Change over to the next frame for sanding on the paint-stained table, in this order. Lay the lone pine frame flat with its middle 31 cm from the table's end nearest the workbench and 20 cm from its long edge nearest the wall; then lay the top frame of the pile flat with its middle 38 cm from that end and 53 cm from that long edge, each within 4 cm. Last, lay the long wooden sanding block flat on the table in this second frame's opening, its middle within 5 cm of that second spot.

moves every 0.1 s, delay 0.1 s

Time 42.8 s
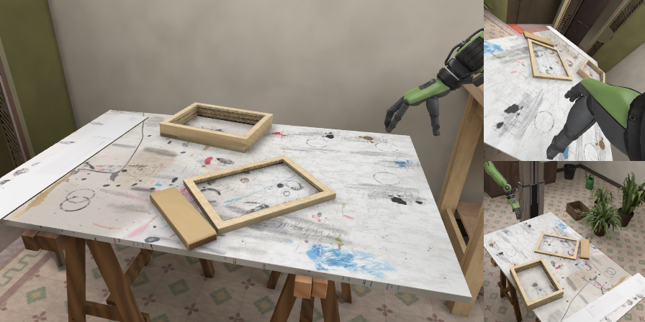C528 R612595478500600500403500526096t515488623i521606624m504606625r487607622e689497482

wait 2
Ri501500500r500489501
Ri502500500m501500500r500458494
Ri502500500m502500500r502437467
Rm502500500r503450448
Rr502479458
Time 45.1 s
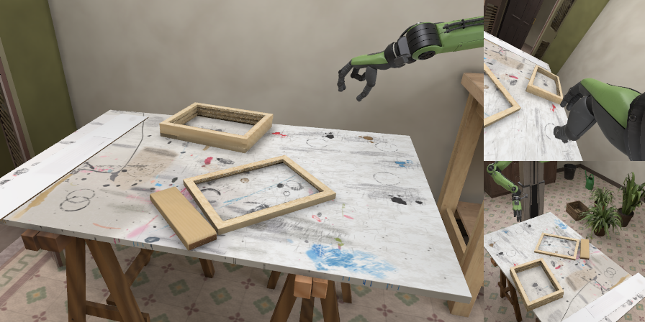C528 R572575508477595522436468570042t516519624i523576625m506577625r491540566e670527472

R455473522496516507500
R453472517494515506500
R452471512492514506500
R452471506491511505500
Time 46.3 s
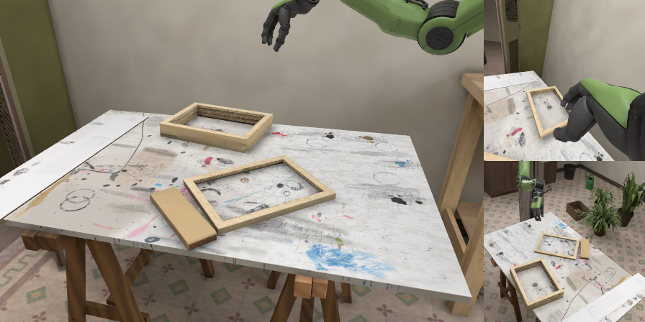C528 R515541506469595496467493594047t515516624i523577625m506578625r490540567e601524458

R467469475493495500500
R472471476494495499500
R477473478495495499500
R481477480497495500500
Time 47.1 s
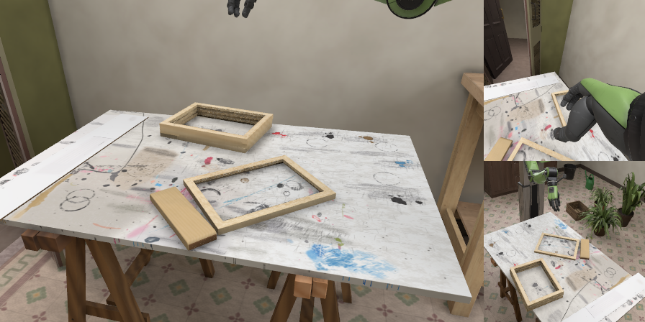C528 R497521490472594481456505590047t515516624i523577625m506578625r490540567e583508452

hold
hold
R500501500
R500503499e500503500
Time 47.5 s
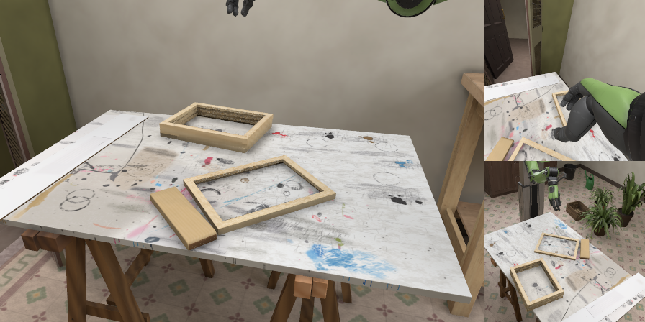C528 R497521490472594481456505590047t515516624i523577625m506578625r490540567e583508452

R500507500e500507500
R500511500e500511500
R500514500e500514500
R500517500e500517500
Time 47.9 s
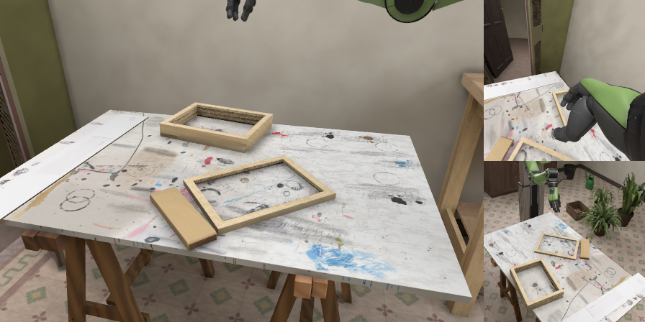C528 R497526490472594481456505590047t515516624i523577625m506578625r490540567e583512452

R500521500e500520500
R500524500e501522500
R500524500e501522500
R500522500e500521500
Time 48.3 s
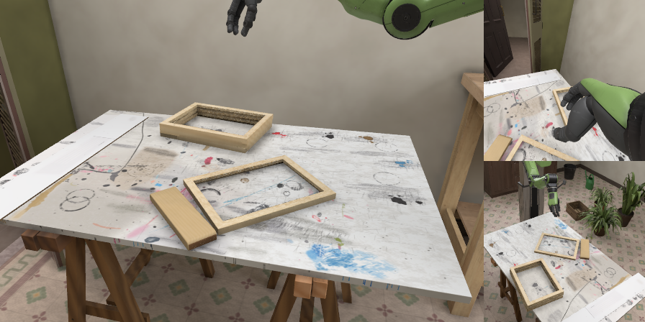C528 R497535490472594481456505590047t515516624i523577625m506578625r490540567e584521452

R500520500e500521500
R500521499e500522500
R500521499e500522500
R500522500e500522500
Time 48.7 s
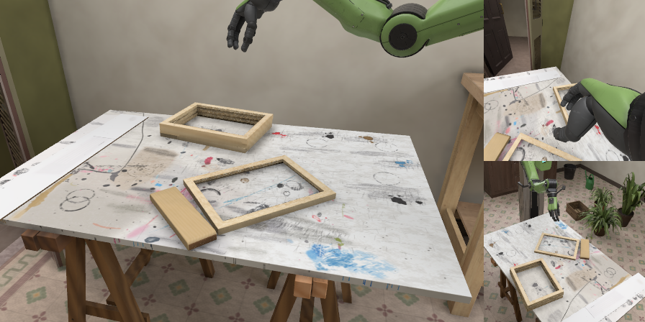C528 R497544490472594481456505590047t515516624i523577625m506578625r490540567e584530452

R500521500e500521500
R500520500e500520500
R500519500e500519500
R500520500e500520500
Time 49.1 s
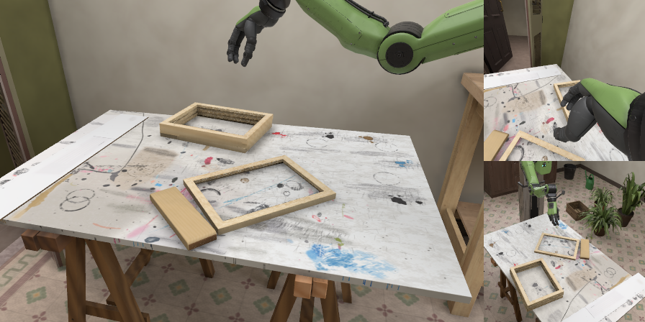C528 R497553490472594481456505590047t515516624i523577625m506578625r490540567e584539452

R500520500e500520500
R500520500e500520500
R500519500e500520500
R501520500e500521500
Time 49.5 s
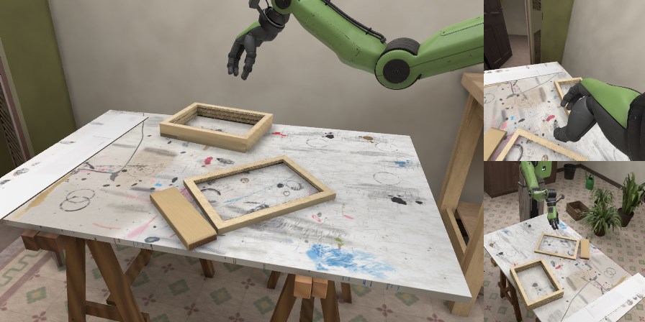C528 R497561490472594481456505590047t515516624i523577625m506578625r490540567e584547452

R501520500e500521500
R500520500e500520500
R500520500e499520500
R500520499e499520500
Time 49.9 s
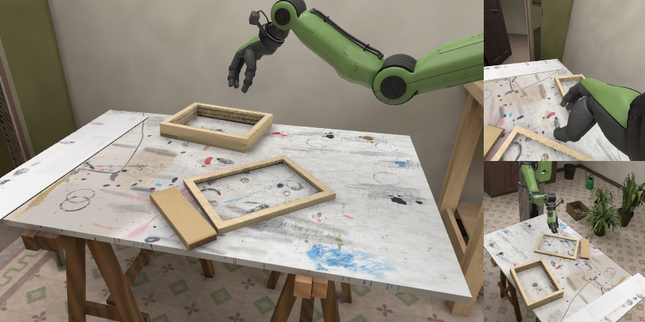C528 R497570490472594481456505590047t515516624i523577625m506578625r490540567e584556452

R500521499e500521500
R500520500e500520500
R500520500e500520500
R500520500e500520500
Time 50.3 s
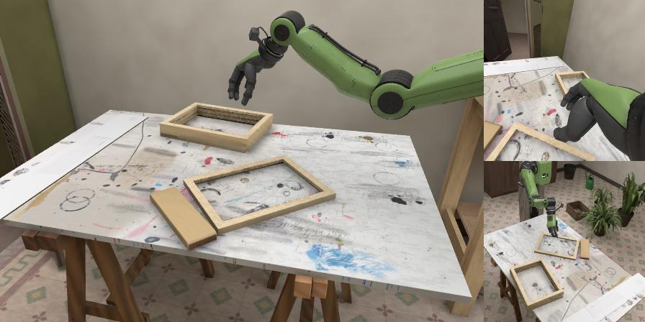C528 R497578490472594481456505590047t515516624i523577625m506578625r490540567e584564452

R500520500e500520500
R500520500e499520500
R500521500e499521500
R500522500e500522500
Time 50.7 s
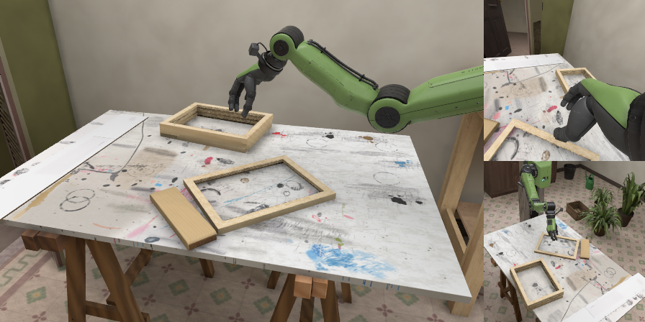C528 R497587490472594481456505590047t515516624i523577625m506578625r490540567e584573452

R500522500e500521500
R500520499e500520500
R500519499e500520500
R500519500e499520500
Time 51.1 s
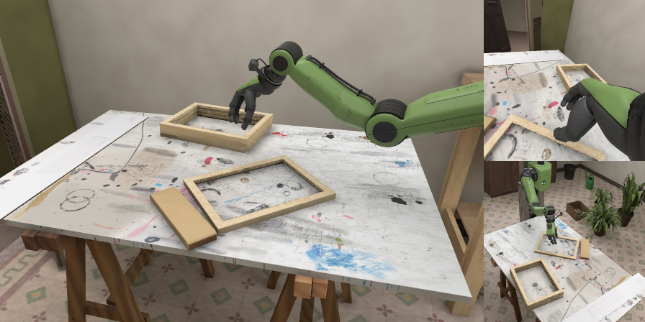C528 R497595490472594481456505590047t515516624i523577625m506578625r490540567e584581452

R500521500e499521500
R500522500e500522500
R500521500e500521500
R500521500e500521500
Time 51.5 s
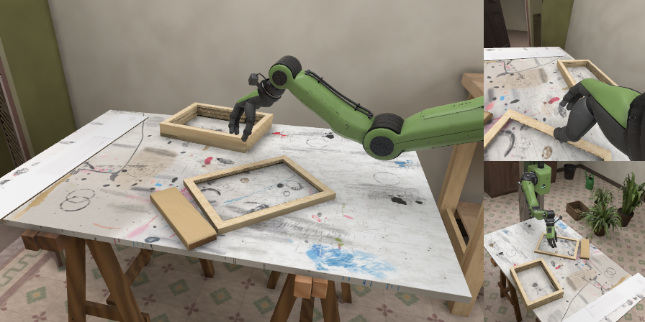C528 R497604490472594481456505590047t515516624i523577625m506578625r490540567e584590452

R500521500e500521500
R500521500e500521500
R500518500e499519500
R500514500e498517501
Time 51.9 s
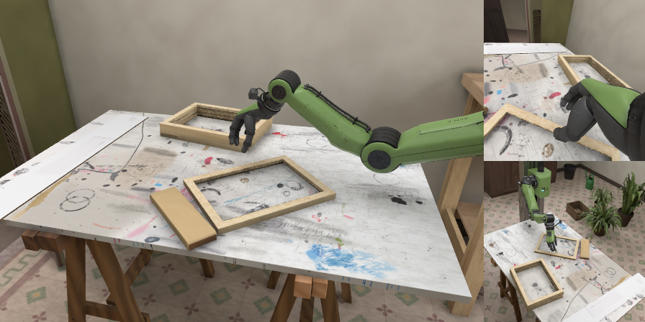C528 R497613490472594481456505590047t515516624i523577625m506578625r490540567e584599452

R500510500e499513500
R501507500e499508500
hold
R500502499
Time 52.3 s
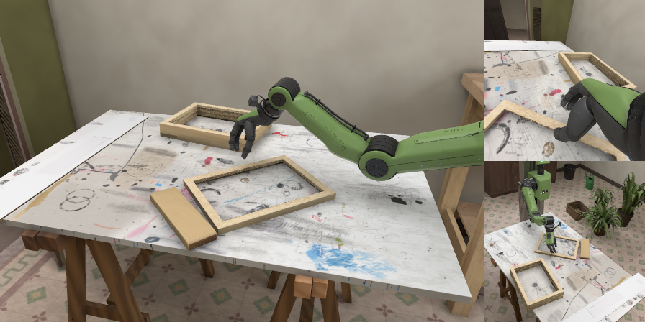C528 R497616490472594481456505590047t515516624i523577625m506578625r490540567e583603452

hold
hold
hold
R500509499
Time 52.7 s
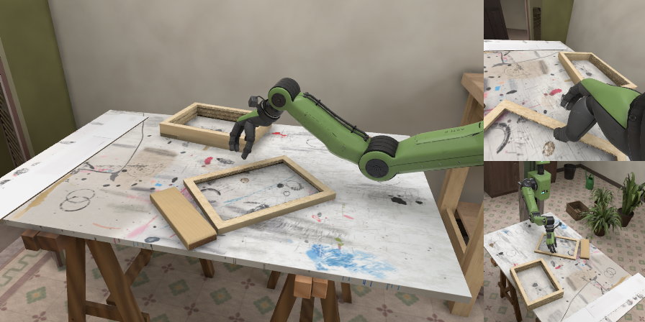C528 R497616490471594481456505590047t515516624i523577625m506578625r490540567e583603452

R500517498
R500523498
R500522499
R500521499
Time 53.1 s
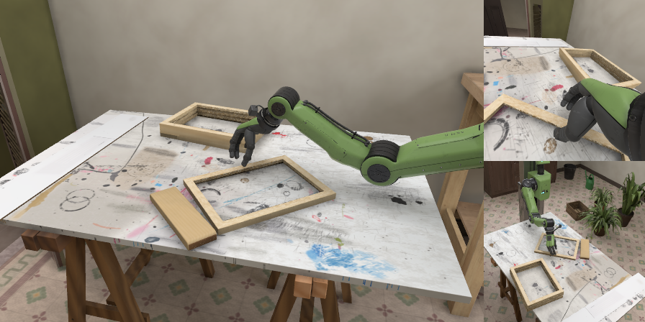C528 R497624489472594481456505590047t515516624i523577625m506578625r490540567e585607451

R500519499
R500517499
R500513499
R500507500
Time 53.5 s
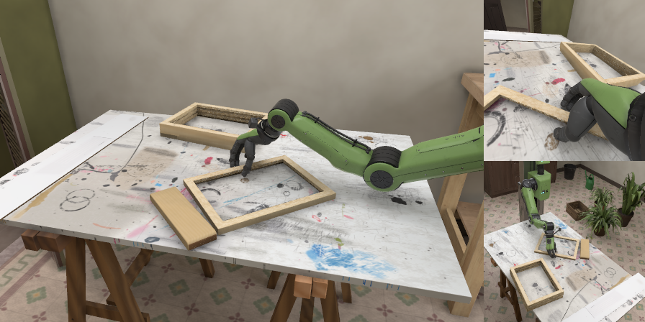C528 R497630489471594481456505590046t515516624i523577625m506577624r490540567e587609450

Rm500501501
hold
R500506499m500502502
Rt500504500i500496500m500498502
R500504498t500505500m500497501
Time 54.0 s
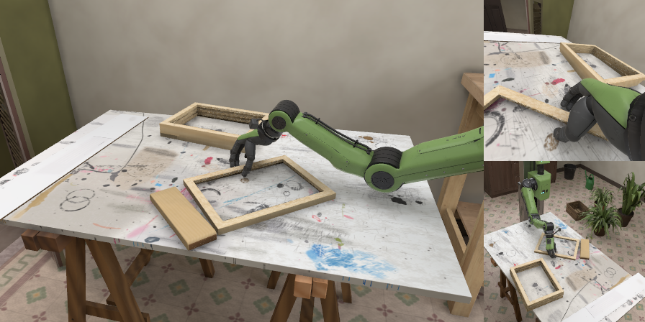C528 R497630490470594481456504590045t515516624i523576625m507576624r490540567e587610450

R501502498i500496500m500496501
R500502498t500504500i500496500m499496500
Rt500504500i500496500m499495500
Ri500496500m499495500
